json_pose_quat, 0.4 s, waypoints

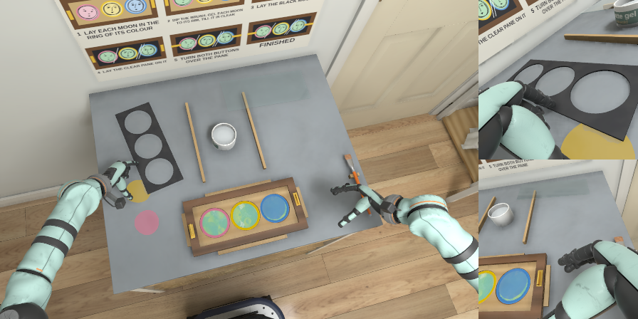R 397 -286 144, -5 77 -63, 88 -27 -39, 81, tips 13 -10 103, 18 89 104, 3 90 105. L 624 205 11, -8 -33 -94, -95 31 -3, 61, tips 13 10 103, 13 -89 104, 5 -37 62. Base. Camera 270 50 980, 33 -14 -93, -24 -97 6
{"right": {"position": [0.397, -0.286, 0.144], "rotation": [0.378, -0.772, -0.470, -0.201], "gripper": 0.081, "thumb": [0.013, -0.010, 0.103], "index": [0.018, 0.089, 0.104], "middle": [0.003, 0.090, 0.105]}, "left": {"position": [0.624, 0.205, 0.011], "rotation": [0.133, 0.577, -0.798, 0.113], "gripper": 0.061, "thumb": [0.013, 0.010, 0.103], "index": [0.013, -0.089, 0.104], "middle": [0.005, -0.037, 0.062]}, "base": [0.000, 0.000, 0.000]}

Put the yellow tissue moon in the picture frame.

{"left": {"position": [0.625, 0.209, 0.039], "rotation": [0.118, 0.669, -0.722, 0.132], "gripper": 0.060, "thumb": [0.013, 0.011, 0.103], "index": [0.013, -0.089, 0.103]}}
